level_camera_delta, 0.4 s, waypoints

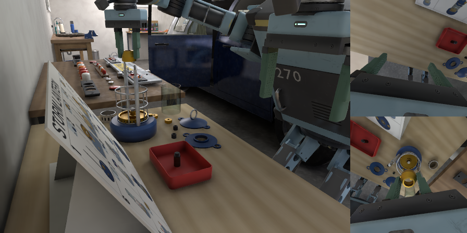R -137 92 746, 0 100 1, -94 0 34, 41. L 184 111 355, 0 100 0, -48 0 88, 110. Base. Camera 349, 0 36 93, 100 0 0

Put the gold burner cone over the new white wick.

R499628500500500500491 L500500500
